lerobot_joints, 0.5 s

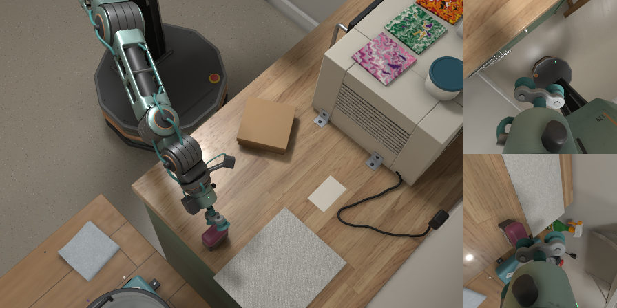R joints 111 12 -25 38 -22 -26 99, 841 -460 119, 69 -12 -72, 72 0 69, 40. L joints 147 12 60 100 50 -52 137, 460 30 229, -1 -15 -99, -76 -64 11, 40. Torso joints 631. Camera 1142 -722 1309, -31 31 -90, 71 71 0
{"right_j1.pos": 111.4, "right_j2.pos": 11.9, "right_j3.pos": -24.6, "right_j4.pos": 37.8, "right_j5.pos": -22.3, "right_j6.pos": -25.7, "right_j7.pos": 99.1, "right_grip.pos": 100, "left_j1.pos": 147.0, "left_j2.pos": 11.7, "left_j3.pos": 59.5, "left_j4.pos": 100.3, "left_j5.pos": 49.7, "left_j6.pos": -52.2, "left_j7.pos": 136.7, "left_grip.pos": 100, "t1.pos": 631.0}

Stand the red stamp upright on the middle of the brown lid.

{"right_j1.pos": 105.2, "right_j2.pos": 13.8, "right_j3.pos": -21.5, "right_j4.pos": 28.8, "right_j5.pos": -20.9, "right_j6.pos": -28.9, "right_j7.pos": 99.0, "right_grip.pos": 100, "left_j1.pos": 146.9, "left_j2.pos": 11.6, "left_j3.pos": 59.5, "left_j4.pos": 100.1, "left_j5.pos": 49.7, "left_j6.pos": -52.3, "left_j7.pos": 136.6, "left_grip.pos": 100, "t1.pos": 631.0}
